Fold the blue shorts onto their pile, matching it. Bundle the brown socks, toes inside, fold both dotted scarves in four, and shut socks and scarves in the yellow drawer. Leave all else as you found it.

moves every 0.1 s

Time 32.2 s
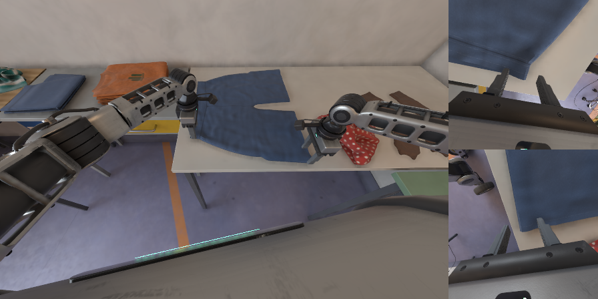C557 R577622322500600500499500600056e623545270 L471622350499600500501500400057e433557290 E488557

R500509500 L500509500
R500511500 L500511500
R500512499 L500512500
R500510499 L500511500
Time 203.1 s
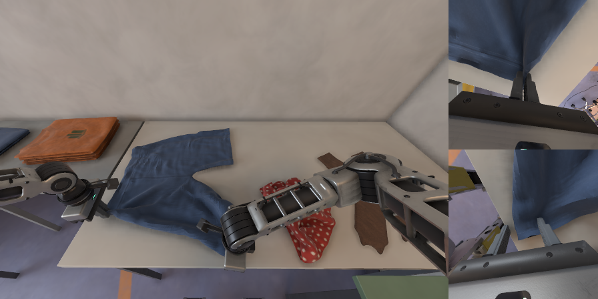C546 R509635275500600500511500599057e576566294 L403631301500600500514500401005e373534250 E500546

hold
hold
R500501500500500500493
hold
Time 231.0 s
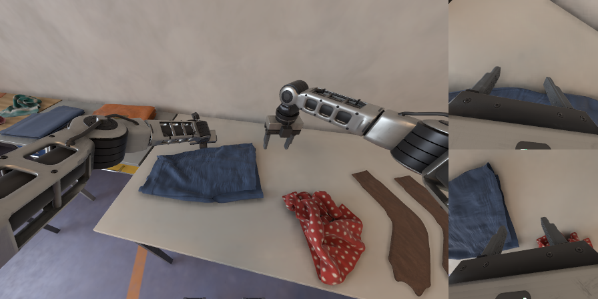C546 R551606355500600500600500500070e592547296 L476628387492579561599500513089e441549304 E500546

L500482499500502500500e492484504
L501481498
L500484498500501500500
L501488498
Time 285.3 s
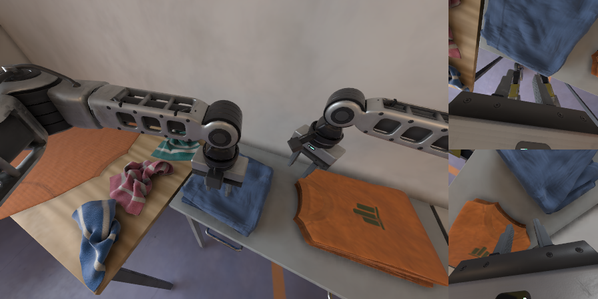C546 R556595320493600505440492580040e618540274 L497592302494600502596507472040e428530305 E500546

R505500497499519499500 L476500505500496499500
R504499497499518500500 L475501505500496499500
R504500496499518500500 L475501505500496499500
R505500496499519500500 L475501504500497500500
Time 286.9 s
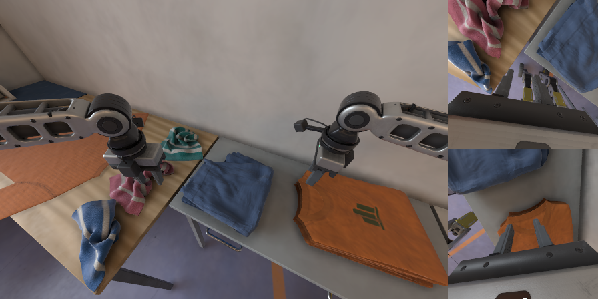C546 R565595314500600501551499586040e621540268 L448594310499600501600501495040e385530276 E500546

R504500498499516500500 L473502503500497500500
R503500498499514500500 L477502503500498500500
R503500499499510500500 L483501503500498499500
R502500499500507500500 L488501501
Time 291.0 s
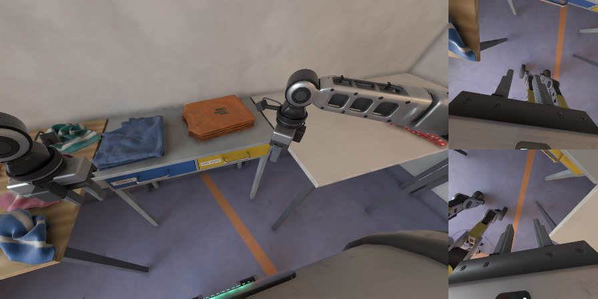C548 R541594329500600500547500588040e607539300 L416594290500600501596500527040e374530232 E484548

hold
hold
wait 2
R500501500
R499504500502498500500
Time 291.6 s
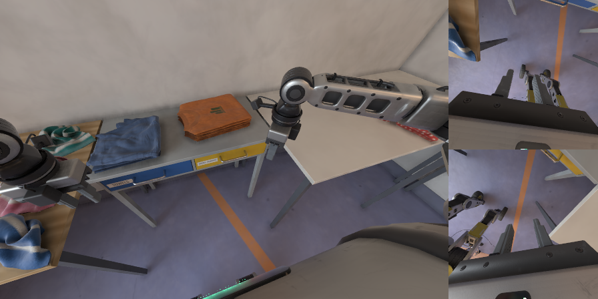C548 R539594329500600500546500589040e606539301 L416594289500600501596500529040e374529230 E483549

R498509501505496500503
R496515501508494500500
R495520502511492501504
R494524504513490501500
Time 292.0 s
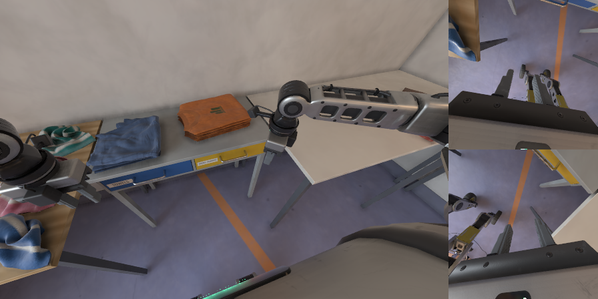C548 R538600330499599511538490592046e606541300 L416594289500600501596500529040e374529230 E483549

R493525505514489501503
R492525505514488501500
R492525506514488500500
R492525506515488501500
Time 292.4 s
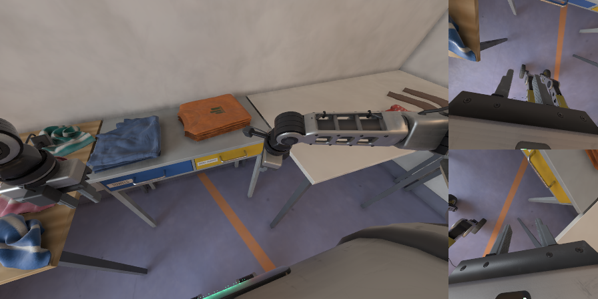C548 R535611332494595531522471593049e607546299 L416594289500600501596500529040e374529230 E483549

R492525507515488501505
R493525507515489501500
R493524508514489501500
R493523509514490500500
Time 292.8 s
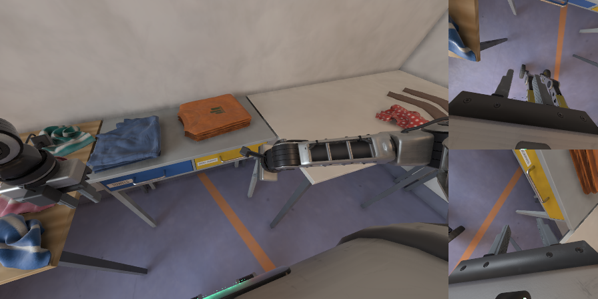C548 R531622335486586549507452587054e606551297 L416594289500600501596500529040e374529230 E483549

R494523510514492500500
R493524511514494499500
R493523513514495499503e488518502
R492522515514496499500
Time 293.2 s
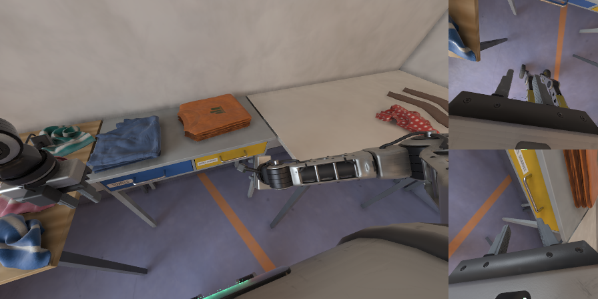C548 R528632340481575564498435576057e602559297 L416594289500600501596500529040e374529230 E483549

R492522517514496499500
R492523519514496499500
R491522521514496499500
R491521523513496499500
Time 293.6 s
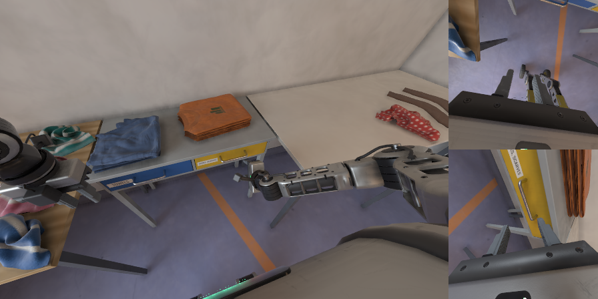C548 R524642348478560577492420560057e595568296 L416594289500600501596500529040e374529230 E483549

R491520523513496499503
R492518521512496500500
R493515518510496500500
R495511513507497499500
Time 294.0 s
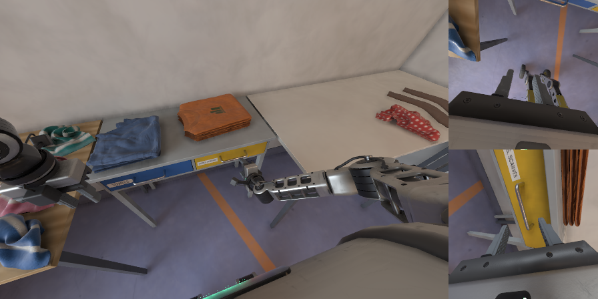C548 R521650358474546585489411545060e587577296 L416594289500600501596500529040e374529230 E483549

R497508508505499499500
R499504504
hold
hold
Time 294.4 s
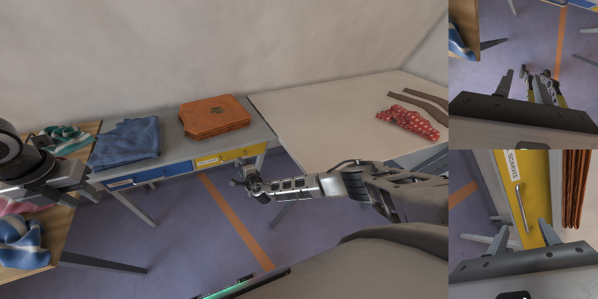C548 R520652360473542587487409540060e584579295 L416594289500600501596500529040e374529230 E483549

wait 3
R500500501
hold
R500500501
hold
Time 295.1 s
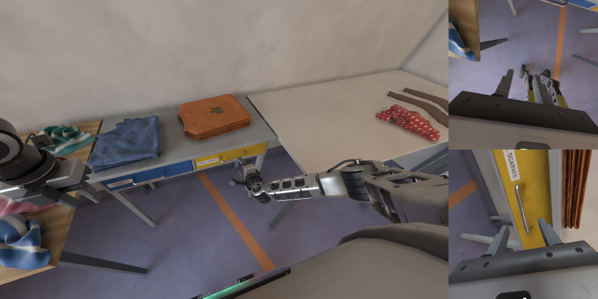C548 R520652360473542587487409541060e584579295 L416594289500600501596500529040e374529230 E483549

hold
R499501502500500500497
R499503505500500500492
R498506510e491501504
R497508513500500500493e487502505
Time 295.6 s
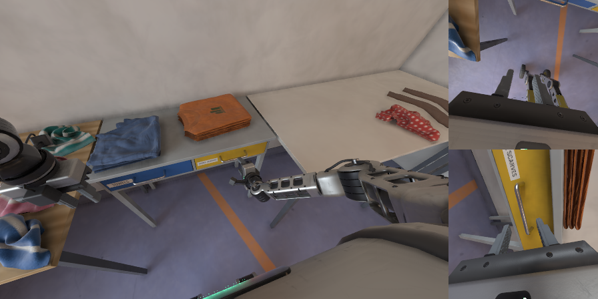C548 R520654363473542587487409540052e582579296 L416594289500600501596500529040e374529230 E483549

R496509515
R496509516500500500493
R496509517
R495509517
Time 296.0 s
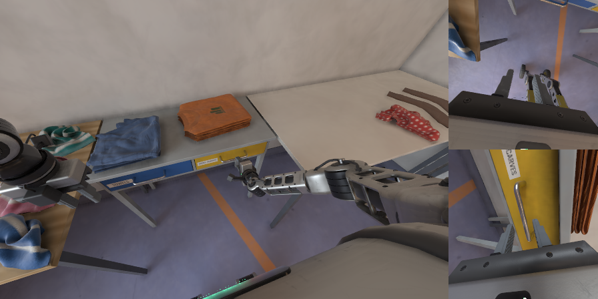C548 R518658369473542587488409540038e575581298 L416594289500600501596500529040e374529230 E483549

R495509516
R495509516
R496508515
R496506513
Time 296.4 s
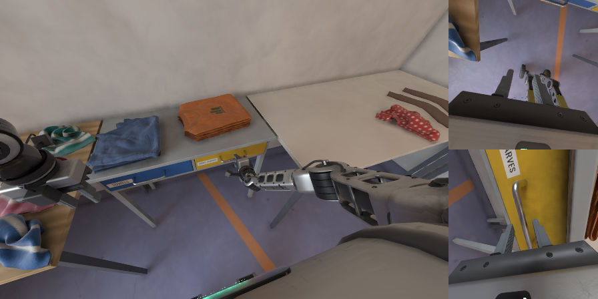C548 R516661376473542587487409540038e566583298 L416594289500600501596500529040e374529230 E483549

R497504509
R498503506
hold
hold
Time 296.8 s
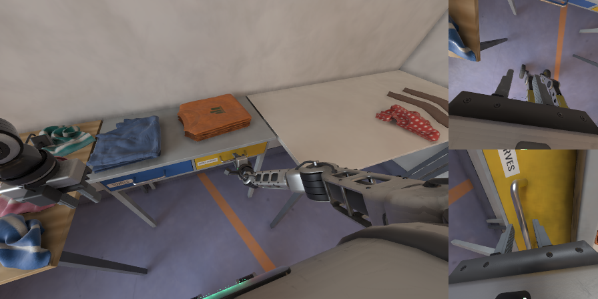C548 R515663379473542587487409540038e562584298 L416594289500600501596500529040e374529230 E483549

hold
R500500500
R500500500500500500462
hold
hold
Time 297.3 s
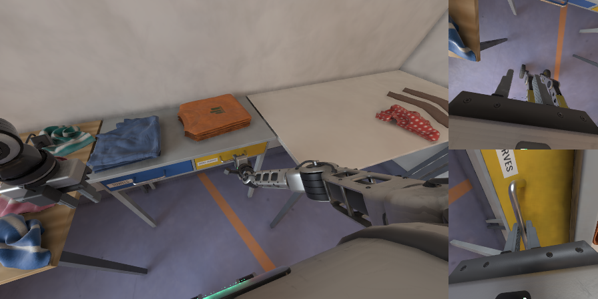C548 R515662380473542587488409540013e562584298 L416594289500600501596500529040e374529230 E483549

hold
hold
hold
R501503495
R503503490
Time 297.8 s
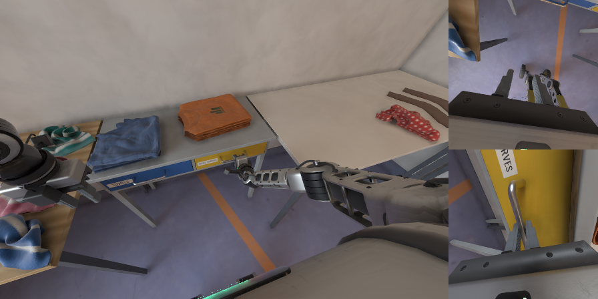C548 R515662379473542587487409540012e562584298 L416594289500600501596500529040e374529230 E483549

R505503483
R507503476
R509503470
R509503470
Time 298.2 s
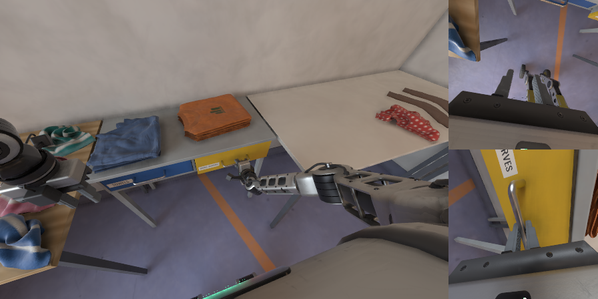C548 R518662371474542587487409540012e569584297 L415594289500600501596500529040e374530231 E483549

R508503473e518498495
R508503474
R508503474
R508503474
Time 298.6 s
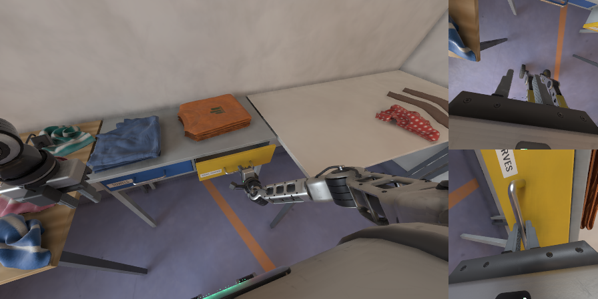C548 R520662362474542587487409540012e577584294 L416594289500600501596500529040e374530230 E483549

R508503474
R508503474
R508503473
R508503473
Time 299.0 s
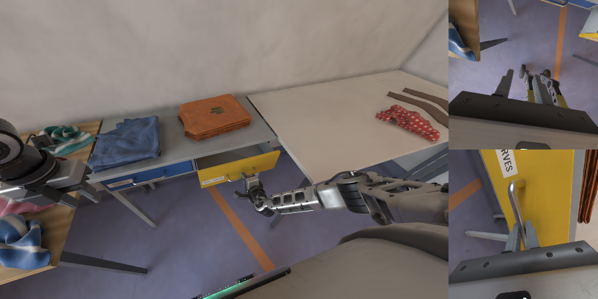C548 R524662350474542587487409540012e582584291 L416594289500600501596500529040e374530230 E483549

R508503473
R508503474e510499494
R508503474
R508503473
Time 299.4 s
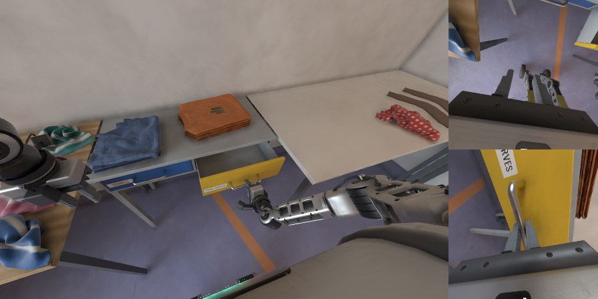C548 R527662340474542587487409540012e587583288 L416594289500600501596500529040e374529230 E483549

R508503473
R508503473
R507503476
R506503479
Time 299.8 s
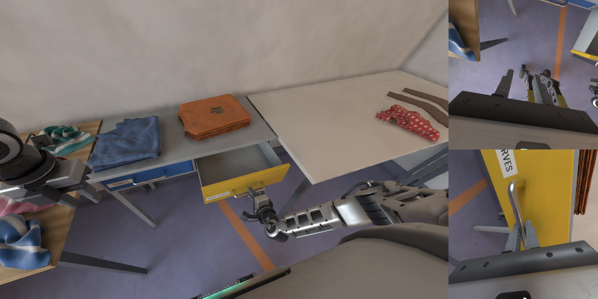C548 R530662331474542587487409540012e591583284 L416594289500600501596500529040e374529230 E483549

R504503484
R503503488
hold
hold
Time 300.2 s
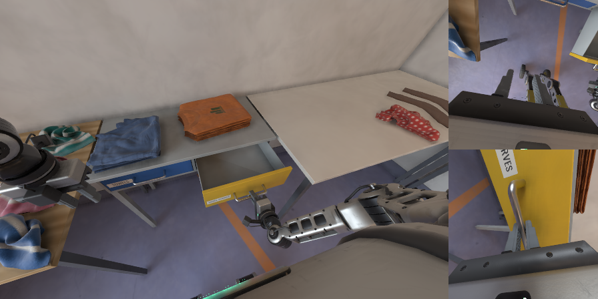C548 R531662328474542587487409540012e592584282 L416594289500600501596500529040e374529230 E483549

hold
R503502488
R505502480
R506501476
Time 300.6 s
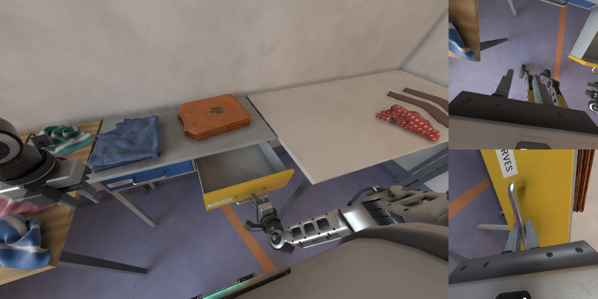C548 R533662323474542587487409540012e593584281 L416594289500600501596500529040e374529230 E483549

R506501479e504499496
R503501487
hold
hold
R501501493
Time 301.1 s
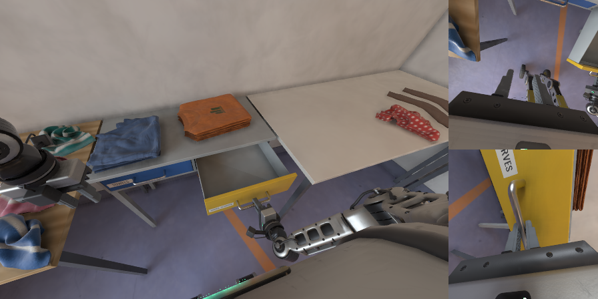C548 R534662319474542587487409540012e594584280 L416594289500600501596500529040e374529230 E483549

R503501488
R503501486
R503501488
R501501492
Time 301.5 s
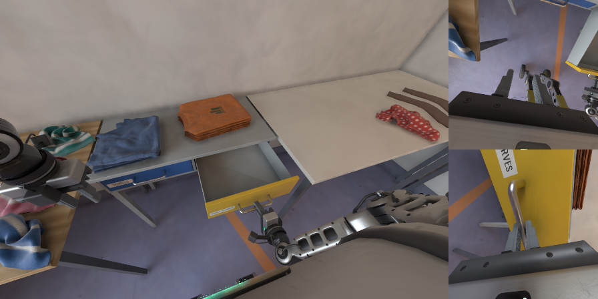C548 R535662315474542587487409540012e595584278 L416594289500600501596500529040e374529230 E483549

hold
hold
R501501494
R502501489
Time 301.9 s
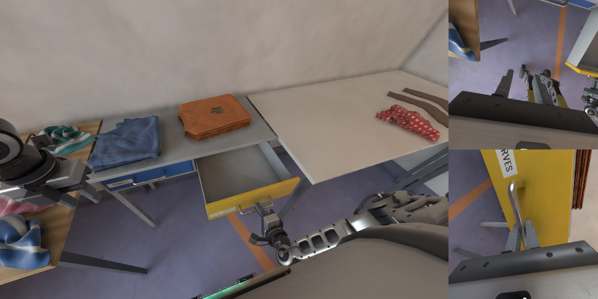C548 R536662313474542587487409540012e595584278 L416594289500600501596500529040e374529230 E483549

R503501487
R502501489
R501501493
hold
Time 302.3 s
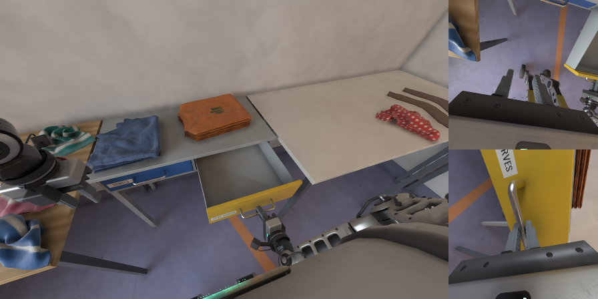C548 R537662310474542587487409540012e596584276 L416594289500600501596500529040e374529230 E483549

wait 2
R501501494
R502501490
R503501488
R502501489
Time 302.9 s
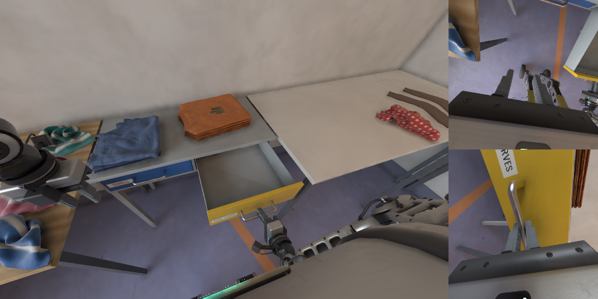C548 R537662308474542587487409540012e596584275 L416594289500600501596500529040e374529230 E483549

R501501493
hold
hold
R501501494
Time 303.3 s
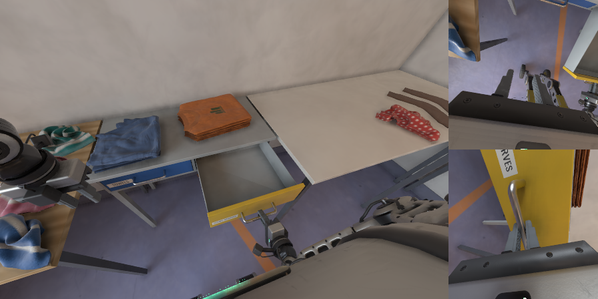C548 R538662306474542587487409540012e596584275 L416594289500600501596500529040e374529230 E483549

R502501491
R502501492
hold
hold
hold
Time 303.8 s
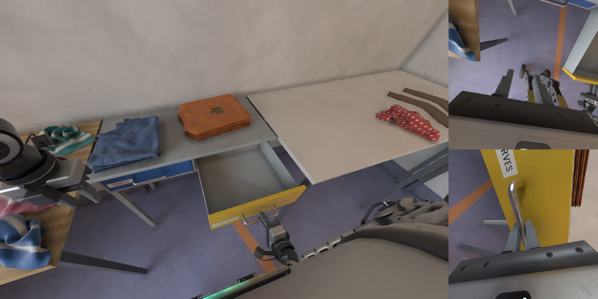C548 R539662304474542587487409540012e597584274 L416594289500600501596500529040e374529230 E483549

R500501498499499500533
hold
hold
hold
hold
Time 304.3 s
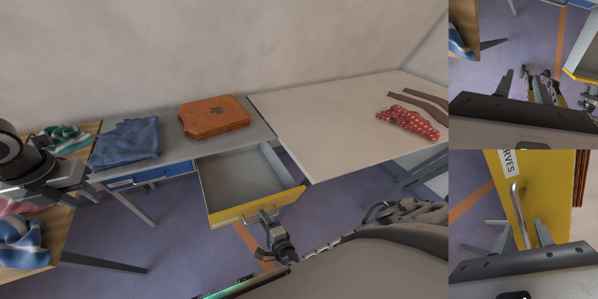C548 R539662304473542586487409540045e597584274 L416594289500600501596500529040e374529230 E483549

hold
B496500500
B484500500
B469500500
B460500500
